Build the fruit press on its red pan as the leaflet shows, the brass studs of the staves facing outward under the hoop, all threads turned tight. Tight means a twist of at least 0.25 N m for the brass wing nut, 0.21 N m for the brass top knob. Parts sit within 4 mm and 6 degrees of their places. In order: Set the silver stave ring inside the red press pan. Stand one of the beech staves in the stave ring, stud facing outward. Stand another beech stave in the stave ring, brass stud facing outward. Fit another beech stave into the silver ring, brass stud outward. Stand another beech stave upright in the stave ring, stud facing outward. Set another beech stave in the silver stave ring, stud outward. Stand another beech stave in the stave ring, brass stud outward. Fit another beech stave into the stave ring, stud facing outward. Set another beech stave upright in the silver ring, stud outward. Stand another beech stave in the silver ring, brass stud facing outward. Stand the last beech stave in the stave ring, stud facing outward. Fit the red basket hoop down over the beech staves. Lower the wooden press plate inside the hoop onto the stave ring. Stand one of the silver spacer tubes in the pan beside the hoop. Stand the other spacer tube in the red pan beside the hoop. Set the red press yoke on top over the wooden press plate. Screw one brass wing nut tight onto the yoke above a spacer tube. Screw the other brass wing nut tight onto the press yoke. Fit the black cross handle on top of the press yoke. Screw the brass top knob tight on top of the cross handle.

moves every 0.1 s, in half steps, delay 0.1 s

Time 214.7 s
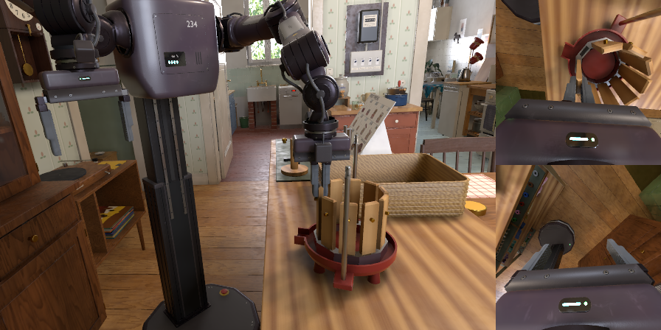C519 R430532381500600500424500435110e365438409 L535572402500600500600500493009e527476472

L498518506
L500514506
L500508506
hold
hold
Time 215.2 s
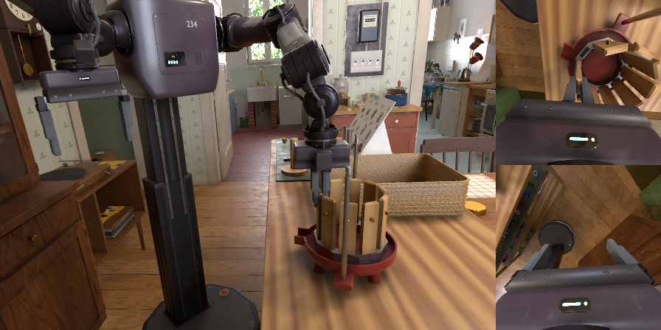C519 R430532381500600500424500435110e365438409 L535575401500600500600500493009e526479472

L500500506500500500519
hold
hold
hold
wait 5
L498498506
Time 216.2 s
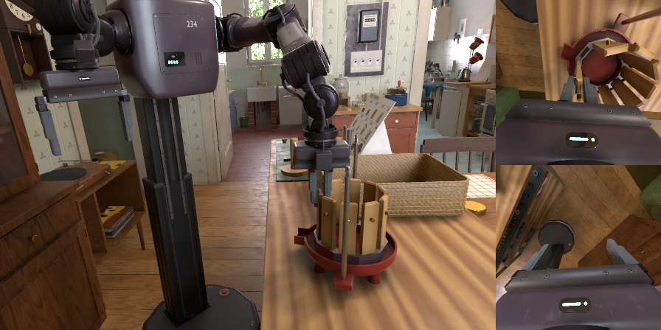C519 R430532381500600500424500435110e365438409 L535576402500600500600500493024e526479472

L498490506
L500472506
L502462513
L507460524
L516464546
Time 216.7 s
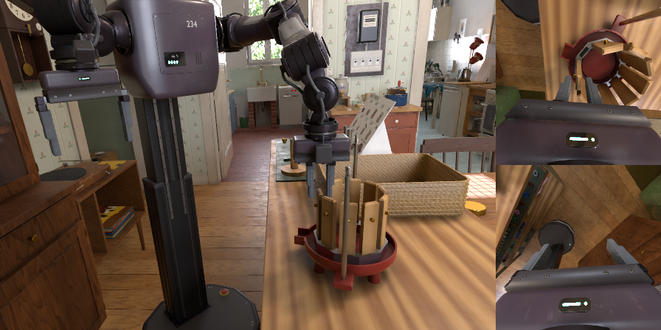C519 R430532381500600500424500435110e365438409 L535571402501600500600499493028e528475473

L526468575500502500500
L535472599500504500500
L540476614499506502500
L545484620499508502500e565474599
L546492622502508501500
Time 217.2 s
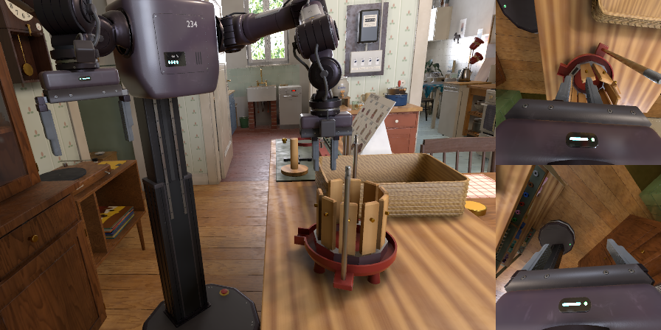C519 R430532381500600500424500435110e365438409 L543563423501600500599499490028e548467493

L545506620502510501500
L547524614500512500500
L547536608500512500500
L544536598502512501500e515510571
L536528578502508501500e507504551
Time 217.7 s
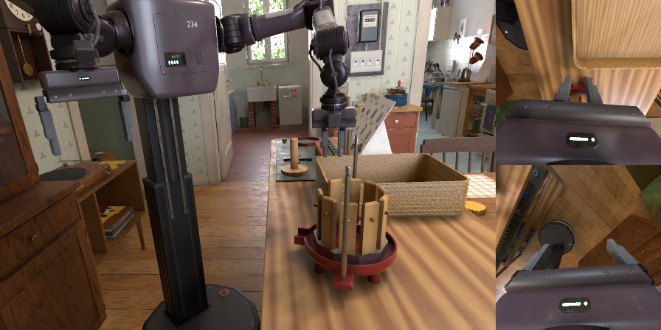C519 R430532381500600500424500435110e365438409 L557567454501600500598499480028e560466522

L524518553500504500500
L513510530
L504502512
hold
hold
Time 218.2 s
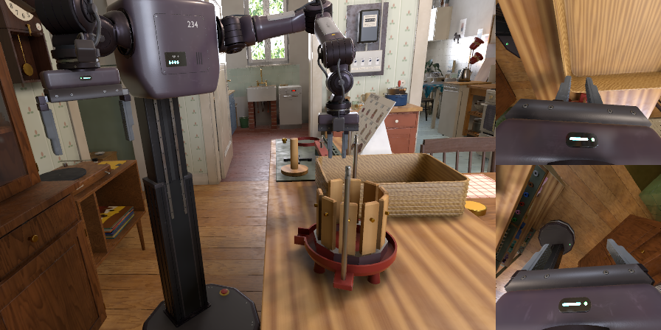C519 R430532381500600500424500435110e365438409 L563572467500600500597500476028e562467533

hold
hold
hold
L498498499
hold
hold
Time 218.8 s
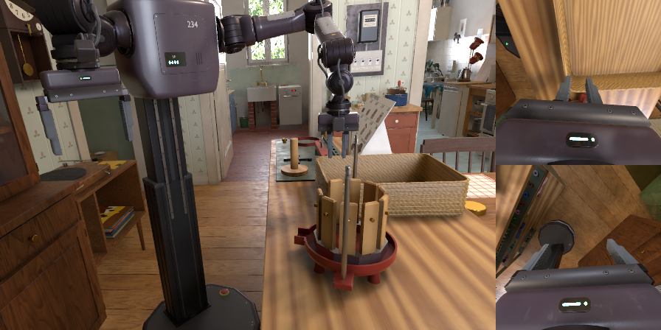C519 R430532381500600500424500435110e365438409 L563571467500600500597500476028e562466532

hold
B498502503
B493510511
B486521524
B479531536
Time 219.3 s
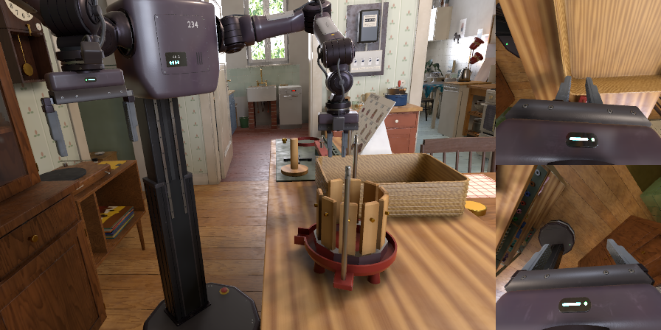C519 R433533383500600501425501433110e367438410 L564571471501600501598500478028e562466536

B473539545
B468546553
B466549557
B464550559
B465549558
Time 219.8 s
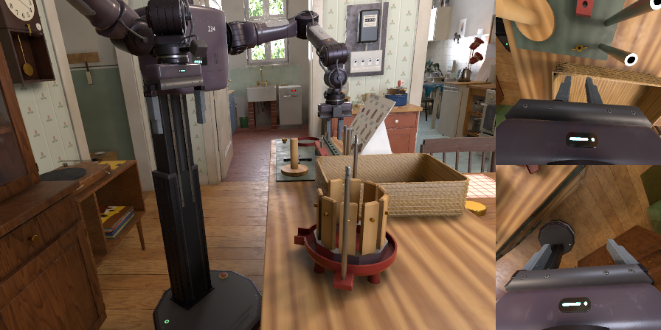C519 R469532420500600500442499419110e397438431 L577572535500600500600500500028e560466598

B467546554
B472540547
B477533539
B484524529
B491514517
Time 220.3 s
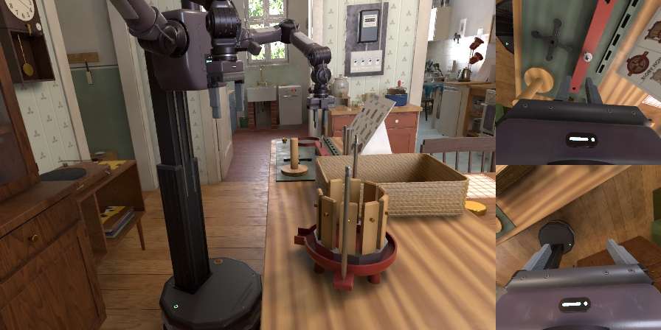C519 R488532451500600499455499410110e415438449 L576572582500600500599500516028e550467637

hold
hold
hold
hold
hold
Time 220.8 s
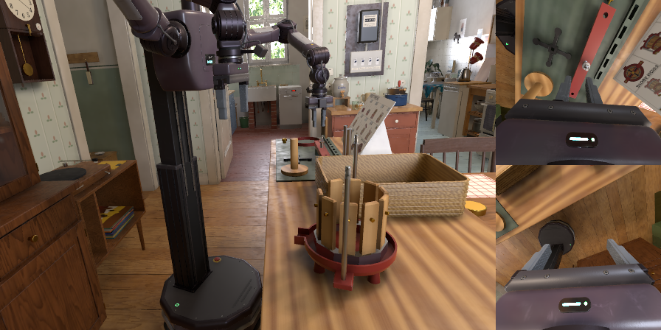C519 R490533452500600500457500410110e419438452 L576571584500600501598500518028e548467644

hold
hold
hold
hold
hold
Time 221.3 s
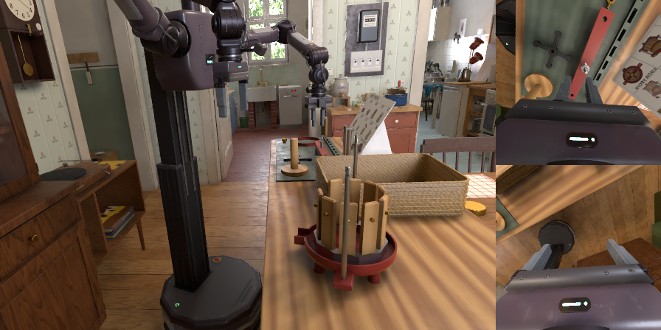C519 R490532454500600500457500410110e419438453 L576571586500600500598500518028e548466645

L503498516
L507496539500504500500
L517496565500510500500e483514541
L526496588500516500500
L535498606498522499500
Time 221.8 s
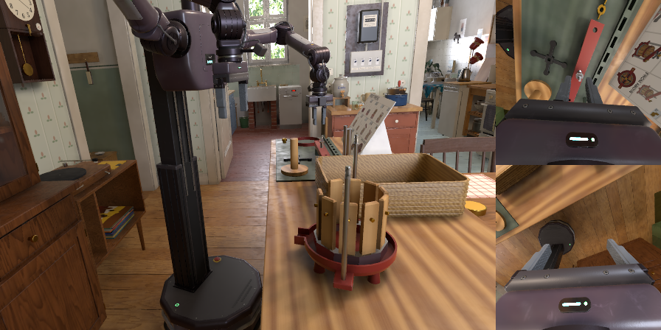C519 R490532453500600500457500410110e418438452 L579571595500600501599500512028e546468651

L540500614498526499500e465512558
L541500618500518500500e469516546
L538502620502510501500
L539500618
L539500618501504498500
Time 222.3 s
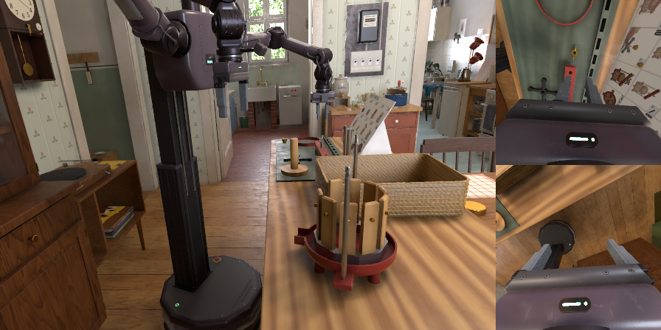C519 R490532454500600500457500410110e419438452 L591571628499600500600501496028e536471666

L539502618501504498500
L537502617500504500500
L539502618500504500500
L538502613e520518480
L533502599503502499500
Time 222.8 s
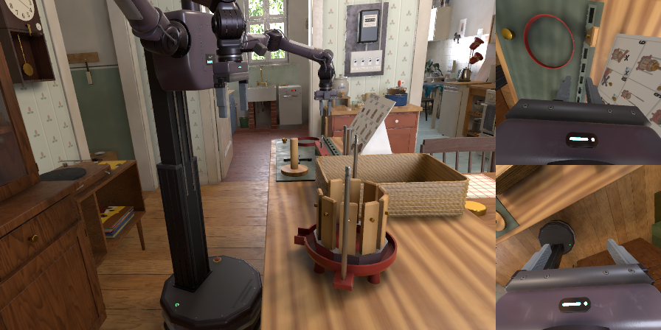C519 R490532454500600500457500410110e419438452 L603572661500600499600500493028e534473669

L523506578
L517510548501502498500
L507514524
L499508508
hold
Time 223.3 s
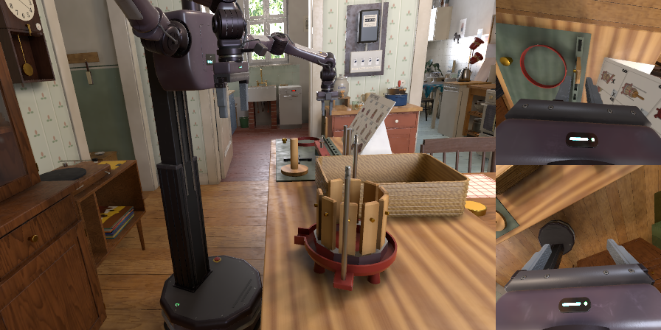C519 R490532454500600500457500410110e419438452 L608576676500600500600500492028e539478662

hold
hold
hold
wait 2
L495498496
hold
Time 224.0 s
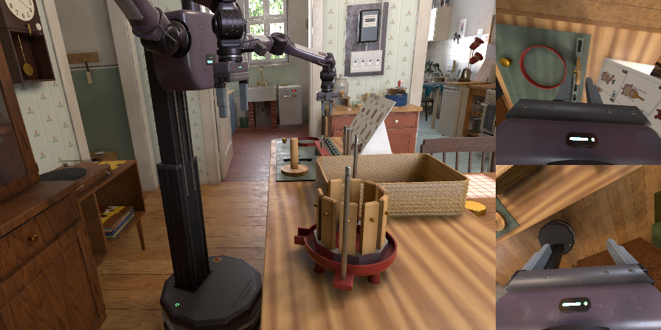C519 R490532454500600500457500410110e419438452 L608576676500600500600500492028e539478662

L496496499
hold
hold
L496514501
L496532501
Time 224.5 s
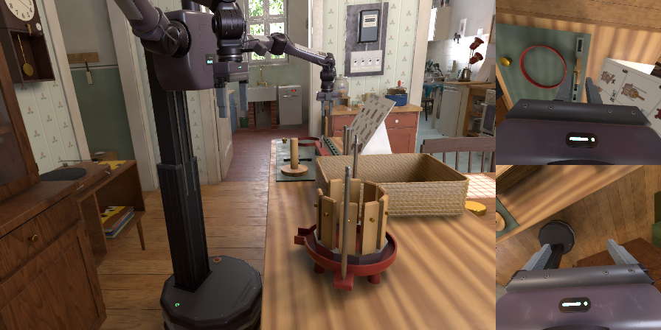C519 R490532454500600500457500410110e419438452 L608576676500600500600500492028e539478662

L496538501
L496534501
L496518499
hold
hold
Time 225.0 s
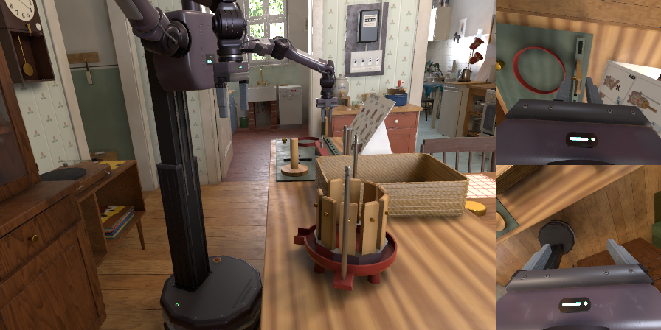C519 R490532454500600500457500410110e419438452 L608584676500600500600500492028e541483660

hold
hold
L496498499500500500472
hold
hold
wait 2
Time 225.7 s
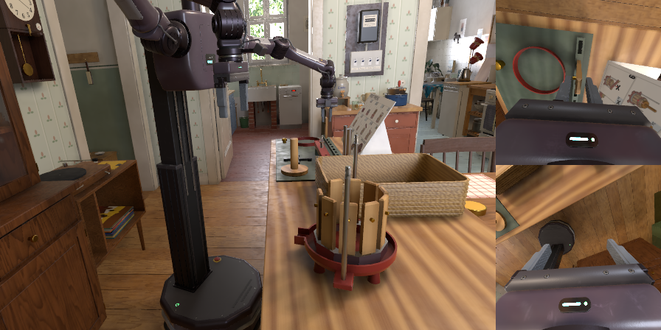C519 R490532454500600500457500410110e419438452 L608584676500600500600500492025e541483659

hold
L496494499
L496482499
L497468497
L495466485
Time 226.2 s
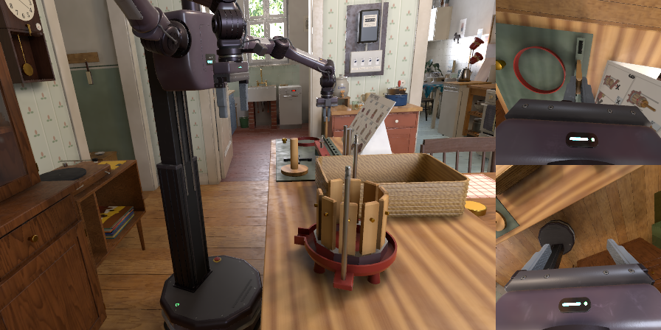C519 R490532454500600500457500410110e419438452 L608583676500600500600500492009e540482660

L492468468
L487470440
L486472414500502500500
L482472394500504500500
L480472383500504500500
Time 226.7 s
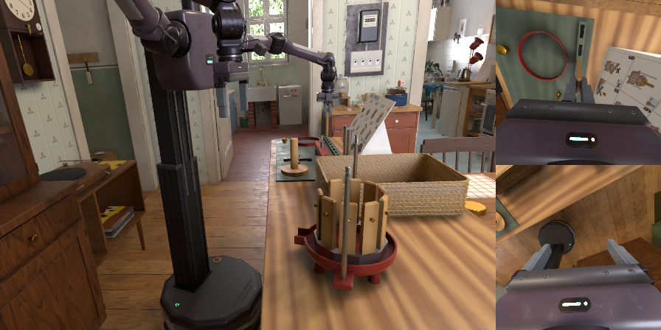C519 R490532454500600500457500410110e419438452 L607575664500600500600500491009e537477665

L481472381500504500500
L481472379500504500500
L480472378499504502500e525488466
L479474380499504502500e528484463
L478474382500504500500
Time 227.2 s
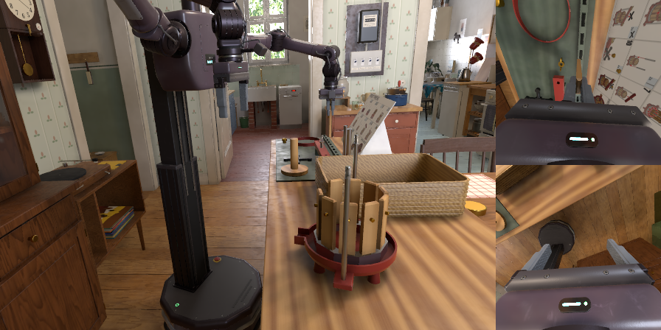C519 R490532454500600500457500410110e419439453 L602568631500600500599500487009e539474662

L478476382498504499500
L476480381498506499500e531482441
L474482381500506500500e533474431
L470484381500508500500
L461490382499512502500e528482421
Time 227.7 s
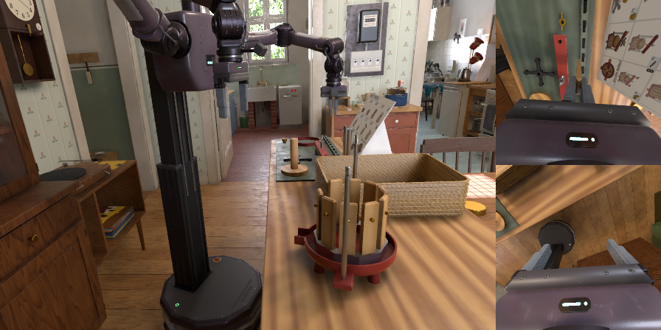C519 R490532454500600500457500410110e418439453 L596562597500600500598500483009e547469648

L450498389499516502500e522484425
L442502395498520499500e517494434
L429504401498520499500e514502437
L423504407500518500500e511504432
L416508413500516500500e509510433
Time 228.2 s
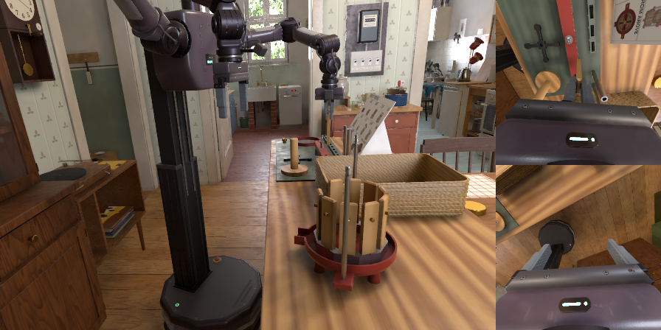C519 R490532453500600500457500410110e418438452 L581562566500600500595500468009e552466630

L414512414498512499500e505510432
L412518420498510499500
L410520424500508500500
L418520431500506500500
L430520441
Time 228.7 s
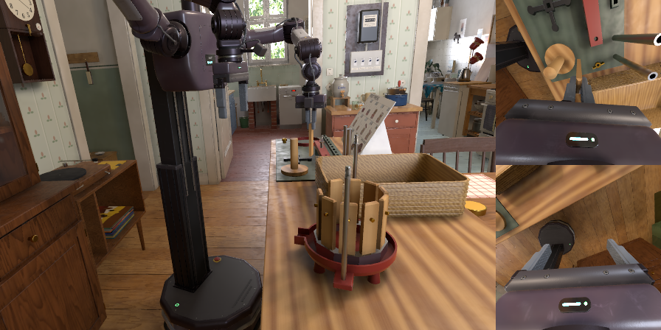C519 R490532453500600500457500410110e418439453 L557566542501600500590500457009e553470611

L451514457
L469508474
L484502490
hold
hold
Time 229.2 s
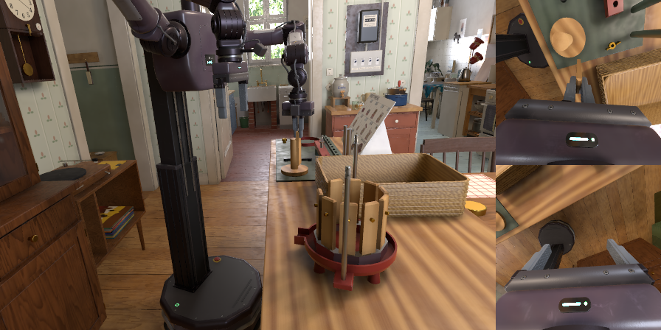C519 R490532453500600500457500410110e418438453 L545570531501600500590500456009e551473600

hold
hold
hold
L501500504
L502500507
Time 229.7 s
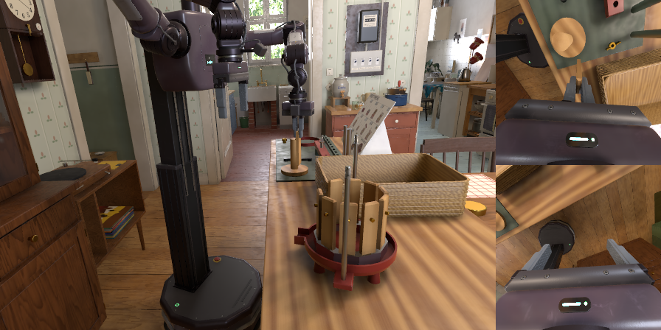C519 R490532453500600500457500410110e418438453 L545570531500600500590500456009e551473600

hold
hold
hold
hold
B500499500
B502495499
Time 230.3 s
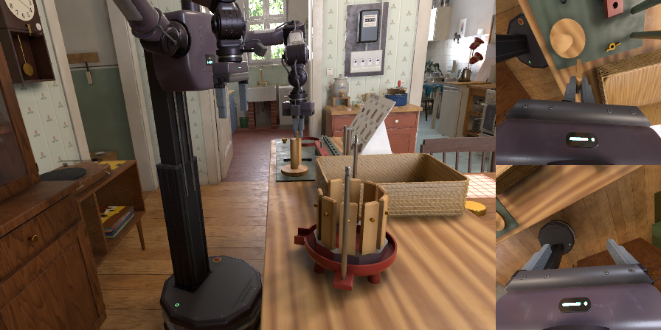C519 R490532453500600500457500410110e418438452 L545570532500600500590500456009e551473600

B506487496
B510478494
B514469492
B517462490
B519457488
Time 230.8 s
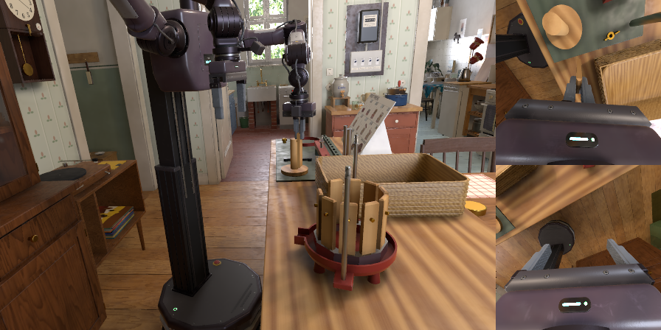C519 R488532444500600499456499410110e417438443 L545570522500600499589500454009e552473589

B520453487
B522449486
B523447485
L499498504 B523446485
B522447486
